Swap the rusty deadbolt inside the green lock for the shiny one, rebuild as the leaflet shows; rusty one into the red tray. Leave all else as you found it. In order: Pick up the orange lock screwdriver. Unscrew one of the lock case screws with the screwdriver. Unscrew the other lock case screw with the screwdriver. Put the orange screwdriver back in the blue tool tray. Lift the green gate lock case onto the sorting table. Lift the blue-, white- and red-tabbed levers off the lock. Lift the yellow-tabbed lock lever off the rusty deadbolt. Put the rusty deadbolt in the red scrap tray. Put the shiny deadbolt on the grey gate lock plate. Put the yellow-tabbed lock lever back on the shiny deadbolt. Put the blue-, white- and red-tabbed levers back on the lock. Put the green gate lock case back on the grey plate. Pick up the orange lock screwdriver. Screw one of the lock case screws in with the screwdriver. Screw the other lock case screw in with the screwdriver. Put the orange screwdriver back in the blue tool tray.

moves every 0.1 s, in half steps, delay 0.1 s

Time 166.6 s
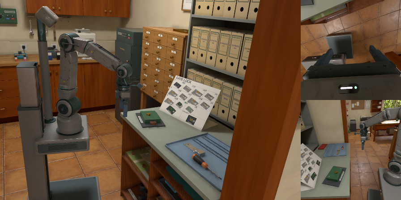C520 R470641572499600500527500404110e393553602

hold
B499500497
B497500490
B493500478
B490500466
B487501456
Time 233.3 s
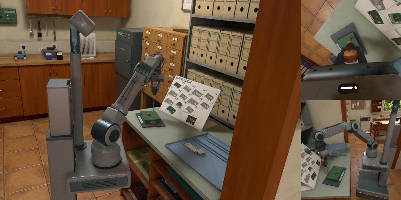C520 R517641671499600500600501495032e495585586

R500504498500378498500
R502504498500376500500
R502504498500376500500
R502504500500378498500
R502504500500378498500
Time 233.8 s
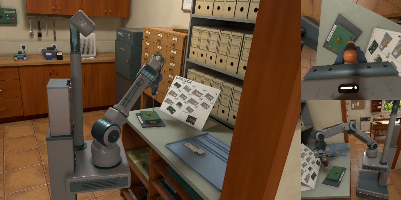C520 R517641671500600500549500587032e501588585

R502504498500378498500
R502504498500378500500
R502504498500378500500
R504504497500386500500e524518496
R502504498500426500500
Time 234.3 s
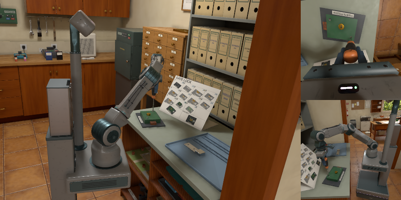C520 R517641671500600500444500583032e505590585

R502504500500470500500
hold
hold
R502498500
R502492500500508500500
R500490500500548500500
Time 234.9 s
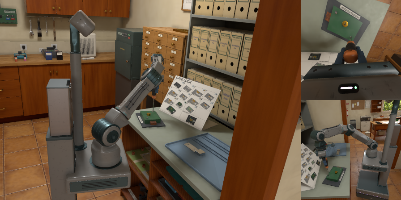C520 R517641671500600500427500569032e507592584

R500490500500594500500
R500496500500616500500
R500500500500620500500
R500500500500620500500
R500498500498620500500
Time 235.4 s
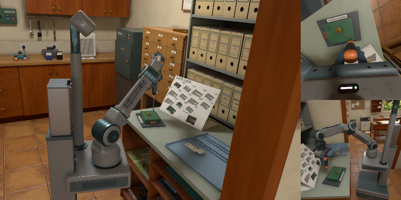C520 R517639671500600500498500600032e503589585

R500498502498620500500e487496506
R500498502500620500500
R502500500500620500500
R500500500500620502500
R500498500500620500500
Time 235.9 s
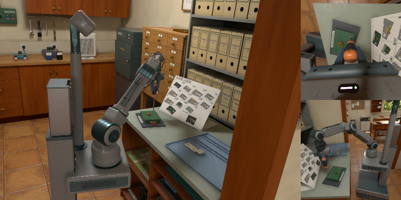C520 R518639671500600500588500547032e498587586

R502498498500622500500
R500498498500620500500
R502500498500620502500
R500498500500620502500
R502500498500622500500
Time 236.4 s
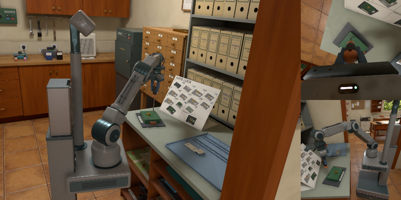C520 R518639671500600500581500442032e493584587

R500500498500620500500
R500498498500620500500
R500498498500620500500
R500500500500620500500e487498504
R498500500500620500500
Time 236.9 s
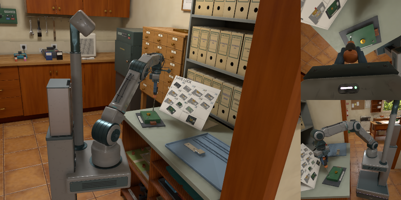C520 R518639671500600500484500401032e488582588

R500500498500614500500
R498506498500572500500
R500512498500518500500
R502510500500454500500
R502504500500406500500
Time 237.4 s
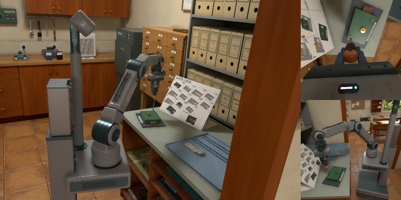C520 R518641670500600500421500438032e485582589

R502504500500384500500
R502504500500378500500
R500504500498378500500
R500504502498378498500
R502504500498376500500
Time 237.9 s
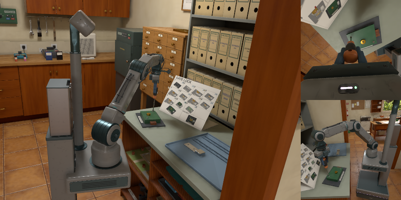C520 R518641671500600501508501400032e489582587

R502504500500376500500e527510493
R502504500500378500500
R500504500500378498500
R500504500500376498500
R500504500500376498500
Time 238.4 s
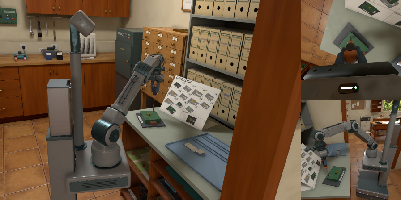C520 R517641671500600500593500462032e495585586

R502504498500378500500
R502504498500378498500
R502504498500378498500
R502504500500378498500e524516498
R502504500500376498500
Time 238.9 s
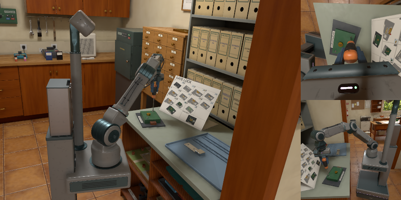C520 R517640671500600500575500566032e499587585

R502504498500376498500
R502504498500378498500
R502504498500378500500
R504504497500378500500
R502504498500384500500
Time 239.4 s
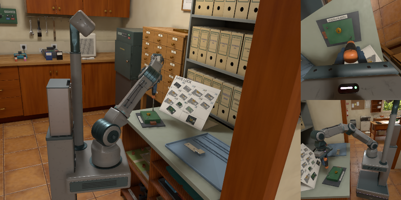C520 R517640671500600500474500597032e504590585

R502504500500426500500
R502504500500472500500
R502504500500494500500
Re508506499
hold
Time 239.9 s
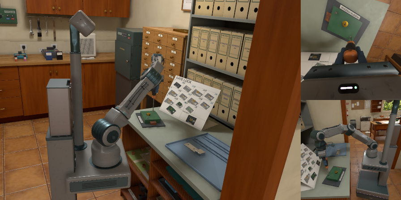C520 R517640671500600500428500569032e506592584

hold
R502498500
R500492500500508500500
R500490500500548500500
R500490500500592498500
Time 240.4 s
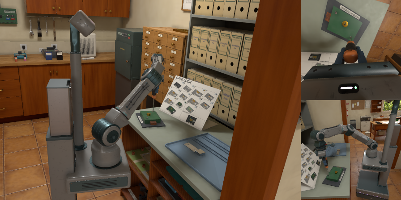C520 R517640671499600500429500570032e507592584

R500498500500616500500
R500500502500620500500
R500498500500620500500
R500498500498620500500
R502500500498620500500
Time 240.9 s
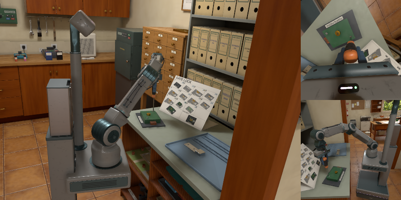C520 R517639671500600500519500598032e502588585

R502498502500620500500e488494502
R500498500500620500500
R502500498500622500500
R502500500500622500500
R500498500500620500500
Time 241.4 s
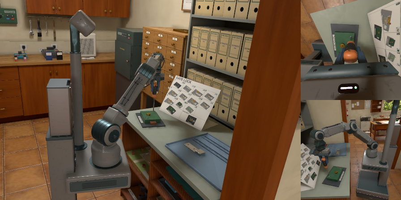C520 R518639671500600500597500526032e498586586

R502498500500620502500
R502498498500620502500
R500498498500620500500
R500500498500620500500
R500500498500620500500
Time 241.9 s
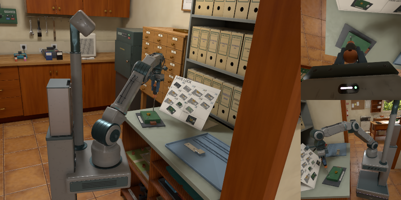C520 R518639671500600500566500425032e492584587

R500498498500620500500
R498498498500622500500
R498500500500622500500e489496504
R500500500500620500500
R502500498500612500500
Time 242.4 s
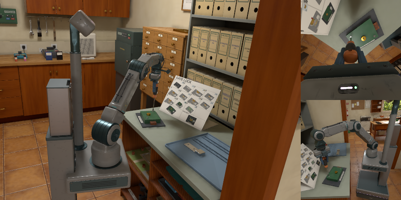C520 R518639671500600500462500407032e488582588

R500506498500572500500
R500512498500518500500
R500510500500454500500
R502504500500406500500
R502504500500384500500
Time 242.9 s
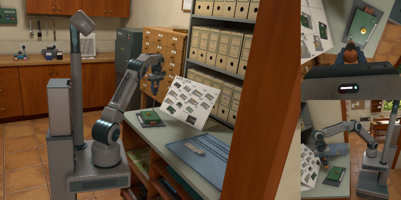C520 R518640670500600500430500429032e486581588

R502504500500378500500
R500504500500378500500
R500504502498378498500
R500504502498378498500
R502504500498378500500
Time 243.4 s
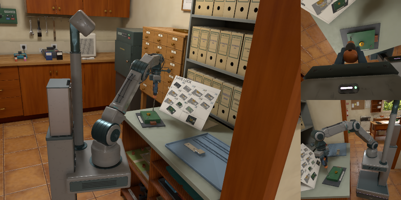C520 R518640671500600500530500404032e491583587

R502504498500378500500
R502504498500376500500e525512494
R500504500500376498500
R500504500498378498500
R500504500500378498500
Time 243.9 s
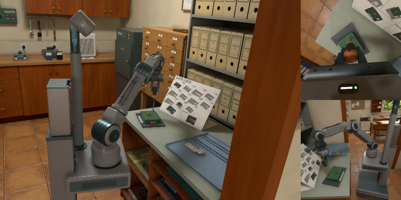C520 R517640671500600501599500484032e496585586

R502504498500378498500
R502504498500378500500
R502504498500378498500
R502504498500378498500e524514498
R502504498500378498500
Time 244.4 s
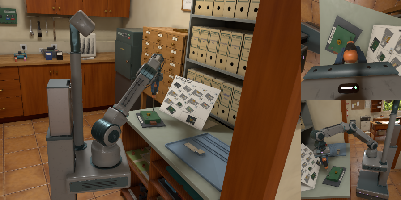C520 R517640671500600500558500581032e500587585

R502504498500376498500
R502504498500376498500
R502504498500378500500
R504504499500386500500
R502504500500426500500
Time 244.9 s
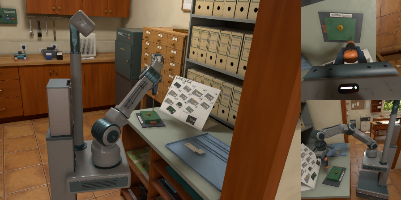C520 R517640671500600500453500588032e505591584

hold
hold
hold
R502498500
R502492500500506500500e502502502
R500490500500548500500e496498501
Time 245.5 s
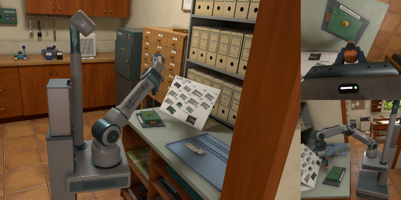C520 R517640671500600500428500569032e507592584

R500490500500594498500e486490502
R498496500500616498500
R500498502500620500500
R500500500500620502500
R500498500500620500500
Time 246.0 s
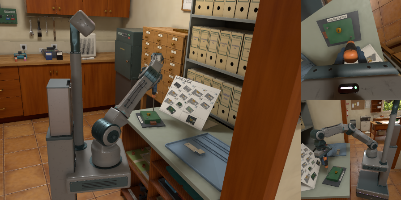C520 R517639671500600500498500600032e503590585

R500498500498620500500
R500498500500620500500
R502500500500620500500
R502500500500620500500e488494502
R500498500500620502500
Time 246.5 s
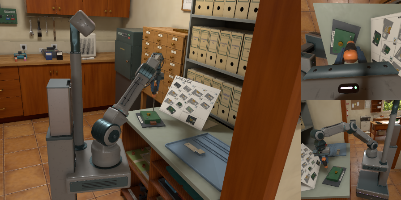C520 R518639671500600500588500547032e498586586

R502500500500622502500
R502498498500622500500
R500500500500620500500
R500498498500620500500
R500498498500620500500
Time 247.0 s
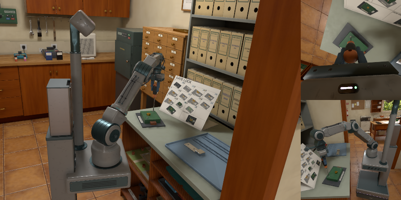C520 R518639671500600500581500442032e494584587

R500500498500620500500
R502500498500620500500
R500498498500620502500
R500498498500620500500
R500498500500620500500
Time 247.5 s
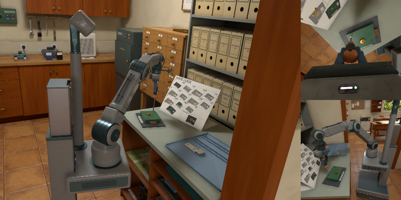C520 R518639671500600500484500401032e489582588

R498500500500612500500e489498504
R500506498500572500500
R502512498500520500500
R500510500500456500500
R502504500500406500500
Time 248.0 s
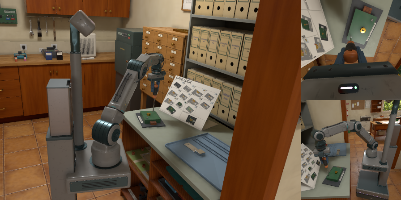C520 R518640670500600500421500438032e486582589

R502504500500382500500
R502504500500378500500
R500504500500378498500
R500504500498378498500
R502504500498378500500
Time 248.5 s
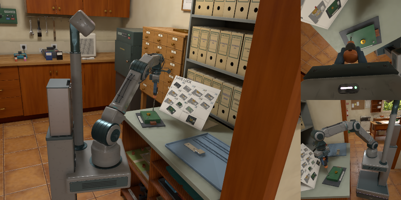C520 R518640671500600501508501400032e490582587

R502504500498378500500
R500504500500376500500e526512496
R500504500500376498500
R502504500500378500500
R502504498500378500500
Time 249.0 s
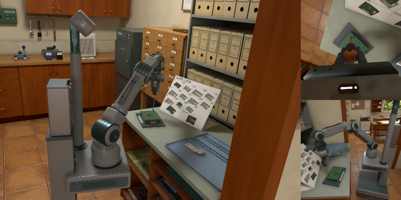C520 R517640671500600500593500463032e495585586

R500504498500378498500
R500504498500378498500
R500504500500376498500
R502504500500376498500
R502504498500378498500e526516498
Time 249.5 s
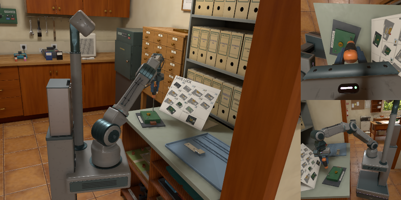C520 R517640671500600500575500566032e500587585

R502504498500378498500
R502504498500378500500
R502504498500378500500
R502504498500376500500
R502504498500384500500
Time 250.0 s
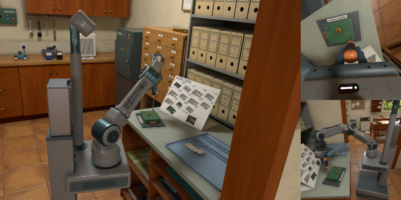C520 R517640671500600500474500597032e505591585

R502504498500426500500
R502504500500472500500
hold
hold
hold
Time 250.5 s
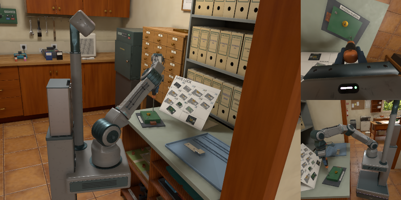C520 R517640671500600500428500569032e507592584

R500498500
R500492500500506500500
R500490500500548500500
R500490500500594498500e488490502
R500496500500616500500
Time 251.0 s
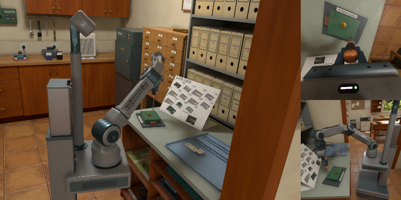C520 R517639671500600500446500584032e506592585

R500500502500620500500
R500500500500620500500
R500498500498620500500
R502498500498620502500
R500498500500620500500
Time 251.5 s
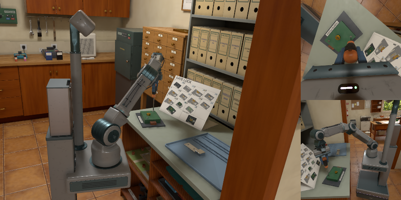C520 R517639671500600500551500586032e502588585

R500500500500620500500
R500500500500620500500e488494502
R502500500500620500500
R502498498500620500500
R500498498500620502500
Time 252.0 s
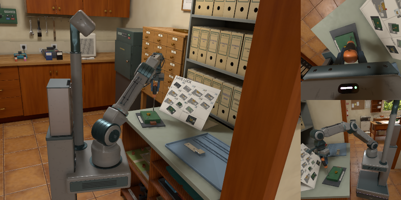C520 R518639671500600500600500493032e497586586

R502500500500622502500
R502498500500622500500
R500498498500620500500
R500498498500620500500
R502500498500620500500
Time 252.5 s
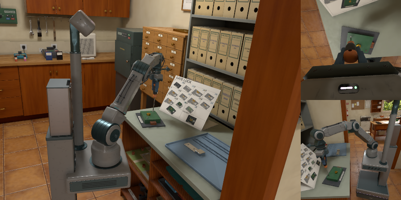C520 R518639671500600500538500408032e492583587

R500498498500620500500
R498498498500620500500
R498500500500620500500
R498502500500612500500e490498504
R500506498500572500500
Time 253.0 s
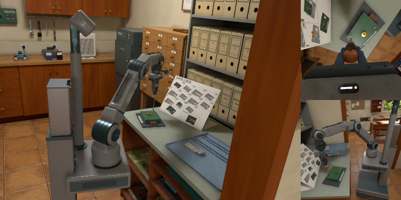C520 R518639671500600500435500424032e486582589

R502512498500520500500
R500510500500456500500
R502504500500406500500
R502504500500382500500
R502504500500378500500
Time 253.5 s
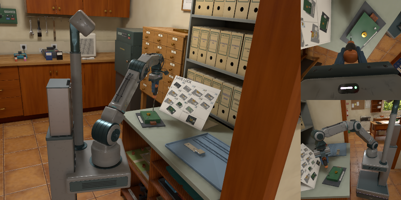C520 R518640671500600500454500411032e488582588

R502504500500378500500
R502504500498378500500
R500504500498376498500
R500504500500376498500
R502504500500378500500
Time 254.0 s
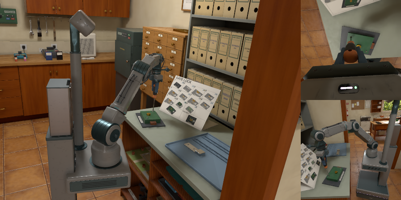C520 R517640671500600500559500420032e492583587

R502504500498378500500
R500504500498376498500e524514498
R500504498500376498500
R502504498500378500500
R502504498500378500500
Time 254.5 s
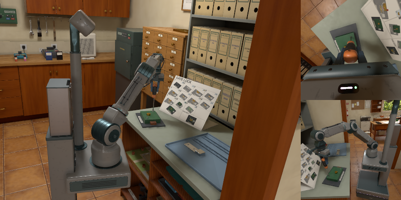C520 R517640671500600500598500517032e498586586

R500504500500378498500
R500504498500378498500
R502504498500376498500
R502504498500376498500e524518496
R502504498500378500500
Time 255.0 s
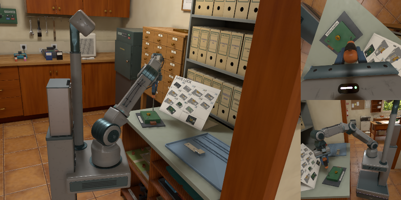C520 R517640671500600500528500596032e502588585

R502504498500378500500
R502504498500378500500
R502504498500386498500
R502504498500426500500
R502506500500470500500
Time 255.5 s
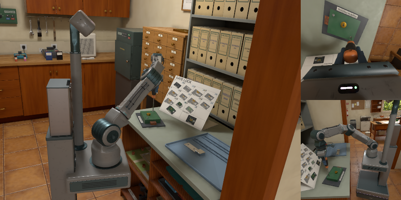C520 R517640671500600500432500573032e507592584

hold
hold
R502498500
R502492500500508500500
R500490500500548500500
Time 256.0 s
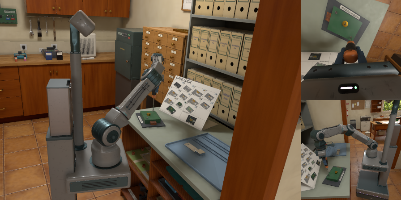C520 R517640671500600500428500569032e507592584

R500490500500592498500
R500496500500616500500e488488502
R500498502500620500500
R500500500500620500500
R498498500498620500500
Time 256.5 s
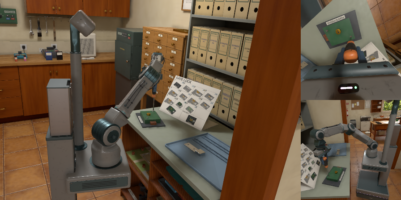C520 R517639671500600500509500600032e504590585

R502498500500620500500
R502500502500620500500
R500498500500620500500
R500498500500620502500
R502500500500620502500e488494502
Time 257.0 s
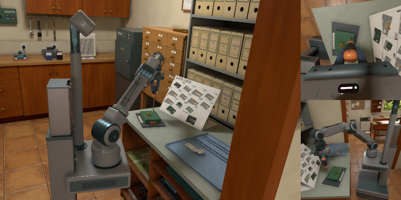C520 R517639671500600500593500537032e499587586

R502500498500622500500
R502500498498622500500
R500498498500620500500
R502498500500620500500
R500498498500620500500
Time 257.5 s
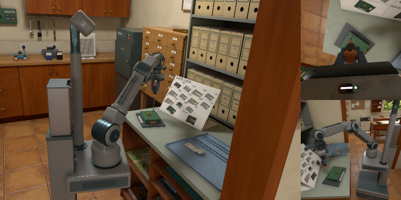C520 R518639671500600500574500433032e494584587

R500500498500620502500
R500500498500620500500
R500498498500620500500e488496502
R500498500500620500500
R500500498500622500500
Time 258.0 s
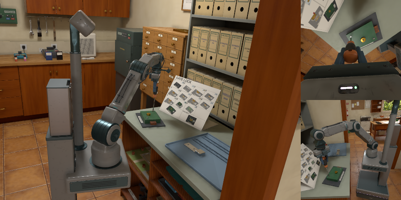C520 R518639671500600500473500404032e489583588

R498500498500614500500
R498506498500570500500
R502512500500518500500
R502510500500456500500
R500504500500406500500
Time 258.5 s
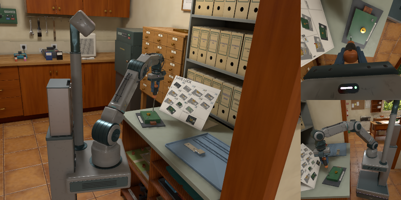C520 R518640671500600500424500435032e486582589

R502504500500382500500
R502504500500378500500
R502504500500378500500
R500504500500378500500
R500504500498378498500
